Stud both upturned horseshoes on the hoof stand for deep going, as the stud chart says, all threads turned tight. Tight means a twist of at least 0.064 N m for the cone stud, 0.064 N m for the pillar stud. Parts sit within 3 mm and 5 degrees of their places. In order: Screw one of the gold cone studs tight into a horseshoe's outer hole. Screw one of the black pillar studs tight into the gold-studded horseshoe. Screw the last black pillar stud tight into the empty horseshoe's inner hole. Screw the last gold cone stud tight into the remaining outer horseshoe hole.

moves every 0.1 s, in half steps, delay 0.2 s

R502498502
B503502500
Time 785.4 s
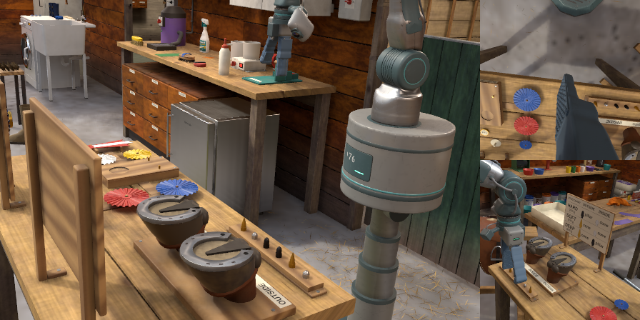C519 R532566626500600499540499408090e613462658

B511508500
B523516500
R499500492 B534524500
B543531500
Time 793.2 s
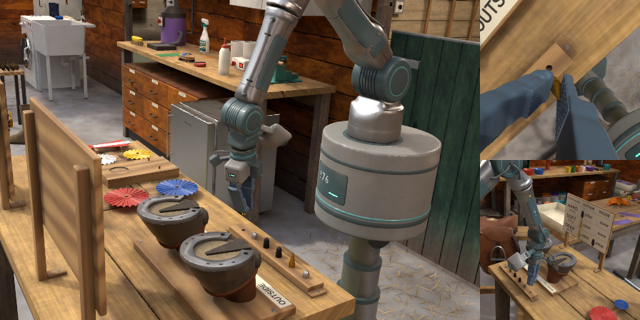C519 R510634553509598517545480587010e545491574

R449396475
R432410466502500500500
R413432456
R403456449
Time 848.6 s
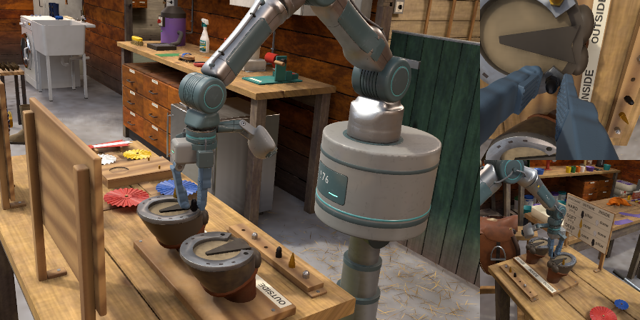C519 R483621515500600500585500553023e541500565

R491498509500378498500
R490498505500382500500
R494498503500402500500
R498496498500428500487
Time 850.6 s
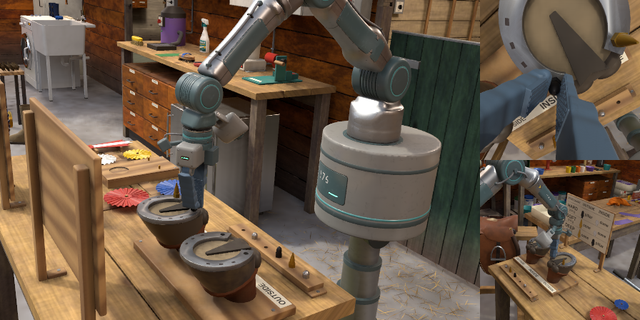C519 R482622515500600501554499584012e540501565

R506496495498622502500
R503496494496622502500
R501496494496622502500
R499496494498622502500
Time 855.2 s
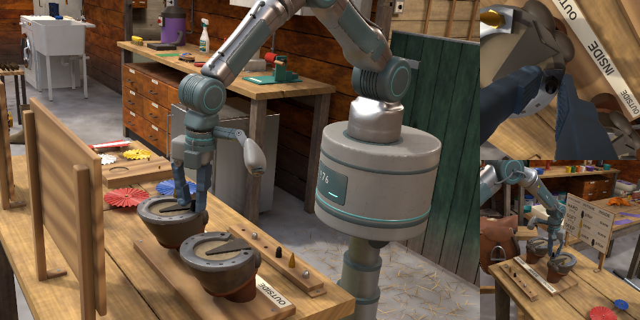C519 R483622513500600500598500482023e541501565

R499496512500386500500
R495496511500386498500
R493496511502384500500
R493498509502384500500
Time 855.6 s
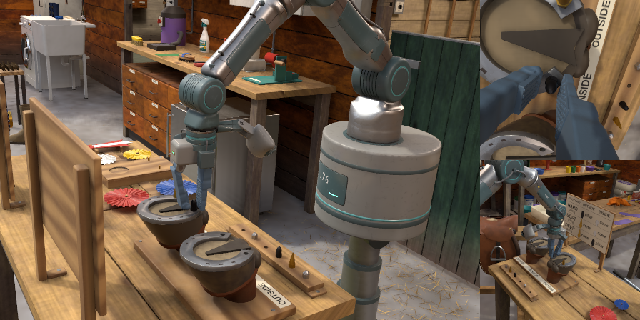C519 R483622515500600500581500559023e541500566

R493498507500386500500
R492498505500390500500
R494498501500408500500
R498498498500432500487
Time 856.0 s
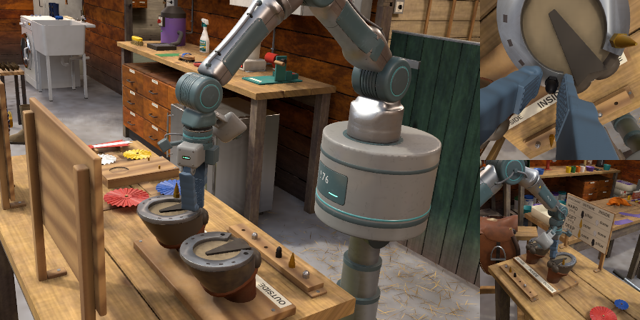C519 R481622516500600500511500599023e540501566

R500496498500464500500
R502496498
hold
hold
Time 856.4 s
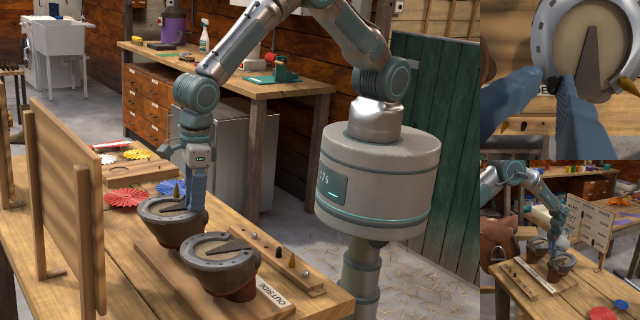C519 R480622516500600500470500596023e540502565

hold
R502498502500500500495
hold
hold
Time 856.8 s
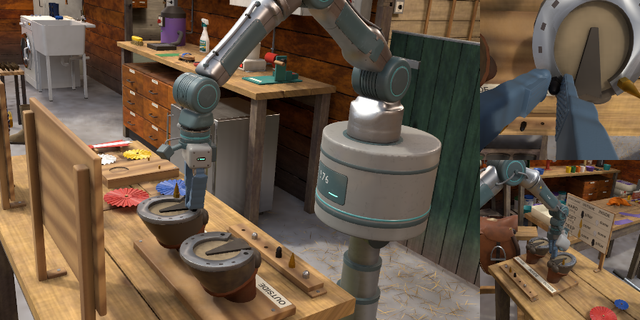C519 R480622515500600500471500596013e540502565

R502498502498524500500
R504498502498552500500
R506498501498584500500
R508498501498608500500
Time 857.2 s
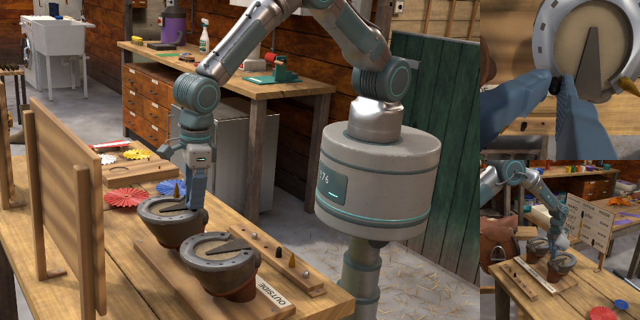C519 R480622515500600501482499598012e540502565

R508498499498620500500
R508498499498622500500
R506498497498622500500
R506498495498622502500
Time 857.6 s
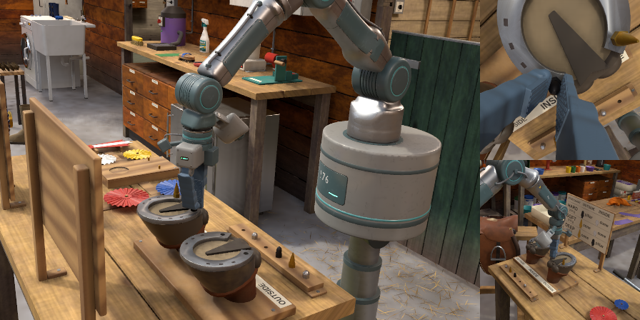C519 R482622515500600501555499584012e540502565

R504498496498622502500
R502498496498622502500
R502498496498622502500
R500498496498622504500
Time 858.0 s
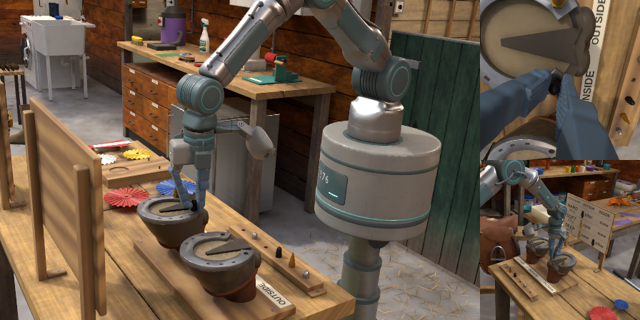C519 R482622514501600501599499511013e540502564

R498498496498620504500
R496498496498620502504
R496498498498622502500
R494498499500622504500
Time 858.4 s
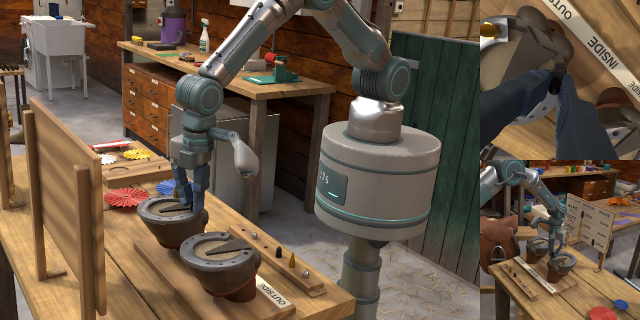C519 R482622513501600501573500432013e540503564

R494498501500622504500
R494498503500622504500
R494498505500622502500
R494498505500622502500
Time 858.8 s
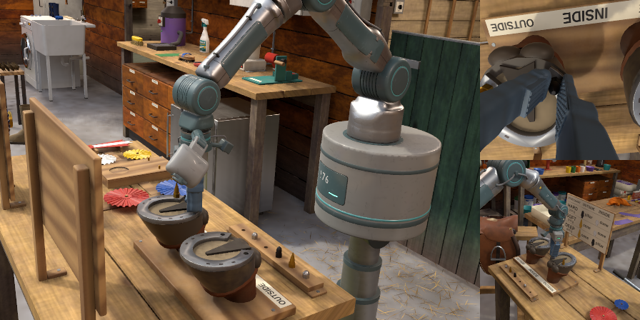C519 R481622512501600500494500400013e540503564

R497498506500622502500
R497498508500622502500
R499498508502622500500
R499498508502618500500
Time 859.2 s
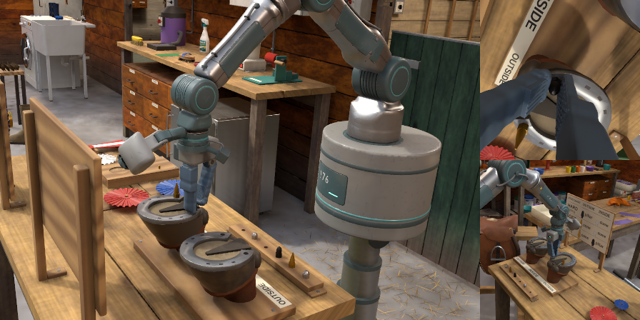C519 R479622513500600499419500441013e539503564

R501498508502598500500
R501498506502572500510
R500498504500538500500
R498496504500514500500
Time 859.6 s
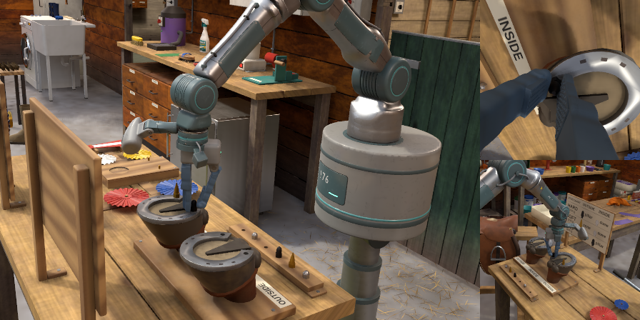C519 R479622514500600500401500513013e539503565

hold
R500496504
hold
hold
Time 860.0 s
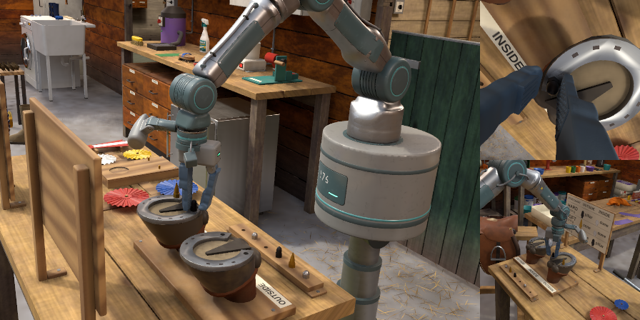C519 R479622514500600500403500524023e539503565

hold
hold
R500496500500476500500
R498496498500448500500
R500498496500416500500
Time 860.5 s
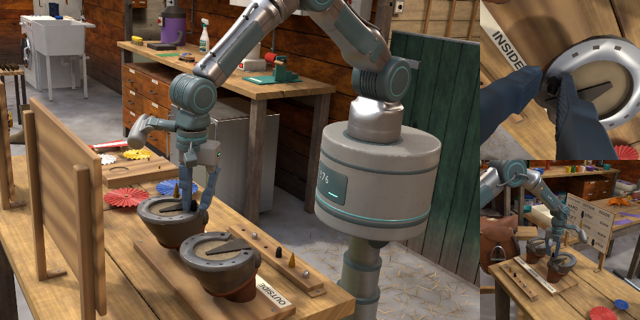C519 R479622514500600500402500519023e539503565

R501498494500396500500
R505498493500384500500
R507496493500380498500
R508496495500380498500
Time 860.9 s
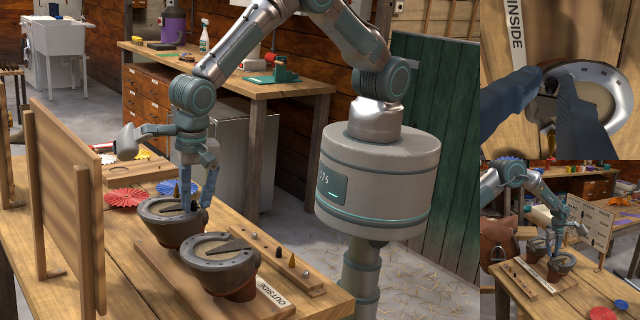C519 R479622512500600500412500452023e539504564

R508496497498382498500
R510498501498382500500
R512496503500382500500
R512496503500380498500
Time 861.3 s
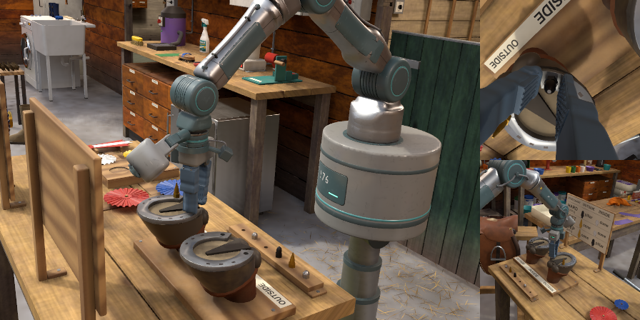C519 R480622511500600500479500402023e540504563

R513498505500380498500
R511498507500382498500
R509496509500382498500
R507496511500380498500
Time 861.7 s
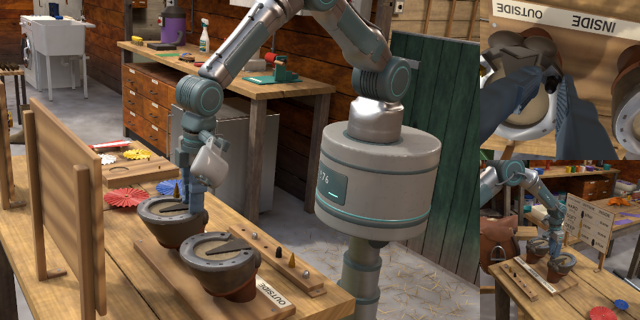C519 R482622512500600500560500420023e541503563

R505498514500380498500
R503498514500382500500
R501498512500382500500
R501496512502382500500
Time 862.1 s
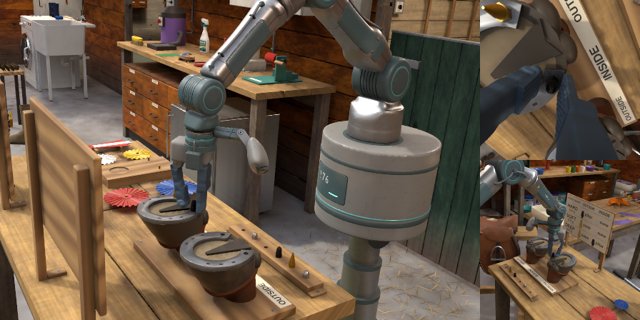C519 R483622514500600500600500493023e541501564

R497496512502386498500
R497496510502404498500
R495498507500430500478
R496498500500462500500
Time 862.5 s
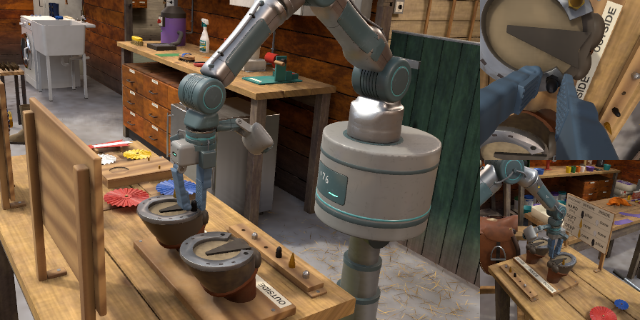C519 R483622515500600500575500566023e541501565

hold
hold
hold
hold
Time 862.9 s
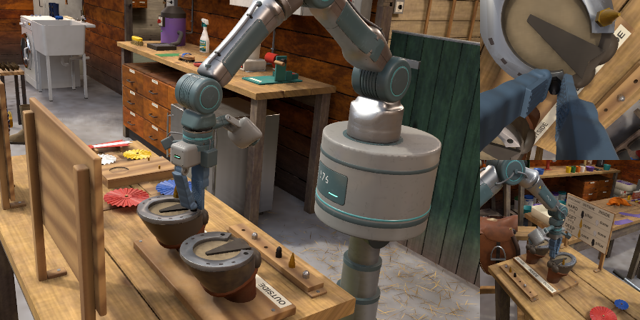C519 R482622515501600501563499578012e540502565

hold
R502498500498524502500
R504498500498552502500
R504498498498584502500
R504498496498606502500
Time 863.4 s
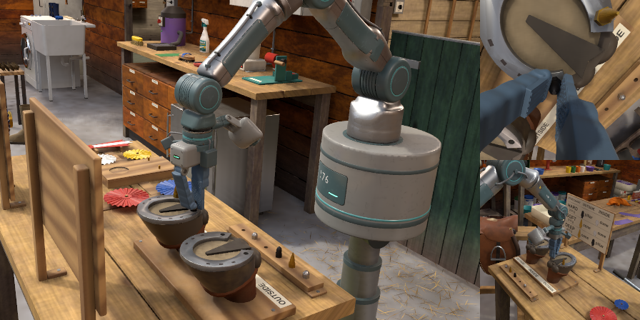C519 R482622515501600501572499570012e540502565

R504498496498618502500
R501498494498620502500
R499498494498620502500
R497498494498620504500
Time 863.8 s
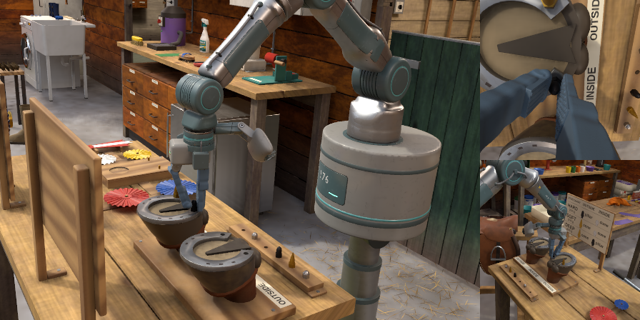C519 R482622514501600501600499502012e540502564

R498498496500620504500
R496498496500620504500
R496498498500620504500
R494498499500620504500
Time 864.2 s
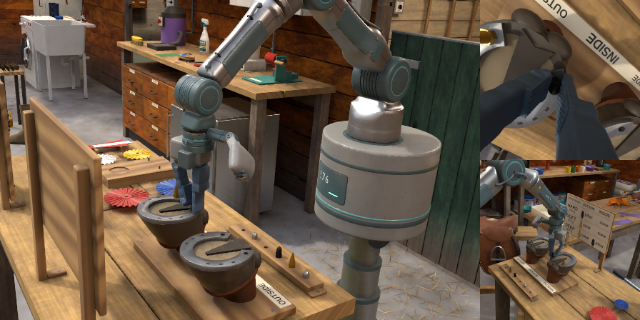C519 R482622513501600500566500425012e540503564

R494498501500620504500
R494498503500620504500
R494498503500618502500
R494498505502614502500
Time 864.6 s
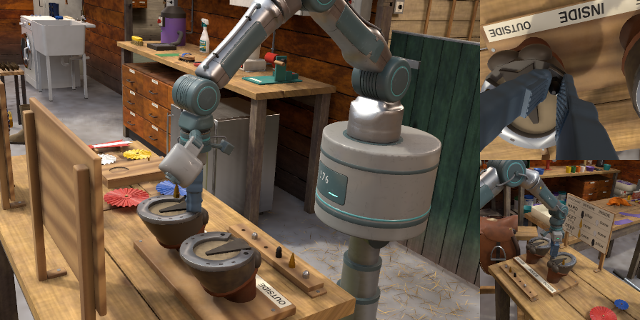C519 R481622512501600500486500401012e539504564

R496498504502606502500
R497498506502594502500
R499498506500580500500
R499498506500570500500
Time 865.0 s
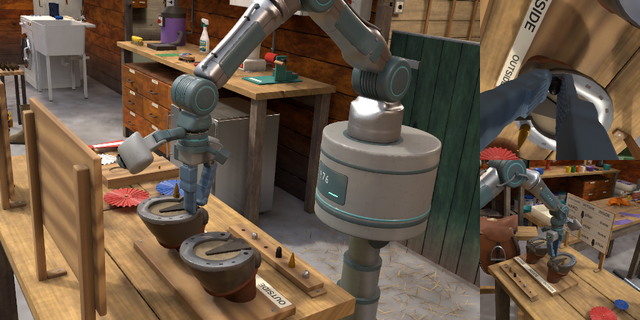C519 R479622513500600500420500440012e539504564

R500498504502562500500
R500498504502554500500
R500498504502546500500
R500498504500540500500
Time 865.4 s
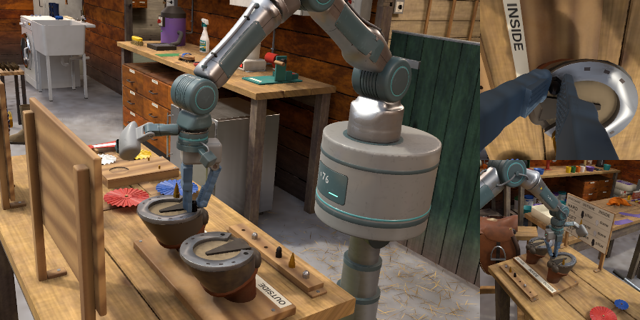C519 R479622514500600500401500485012e539504564

R500498504500534500500
R500498504500528498500
R502498504500518498500
R502498502
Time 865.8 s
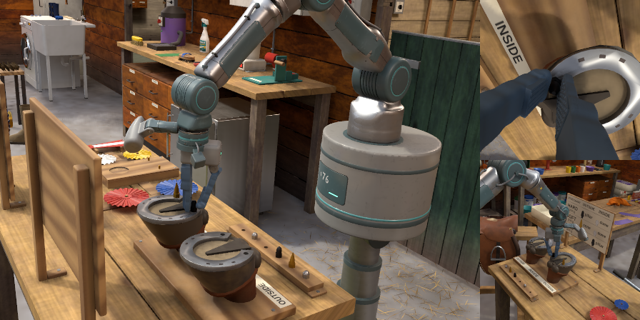C519 R479622514499600500401499512013e539503565

hold
hold
R502498502500500498512
hold
hold
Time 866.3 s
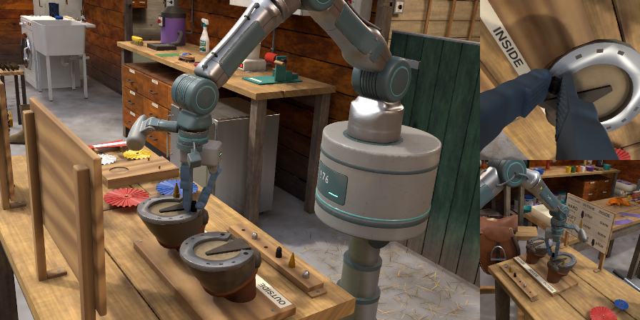C519 R479622514499600500402499517013e539503565

R502498502
hold
hold
R500494502
R498488504
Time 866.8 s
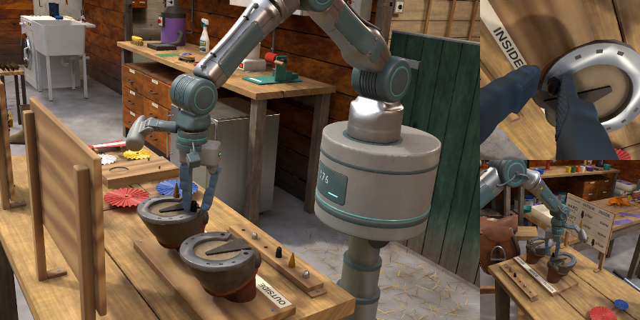C519 R479622514500600500402500517025e539503565

R496480502500488500500
R496474500500464502500
R500464496500434502500
R506454495500406502500
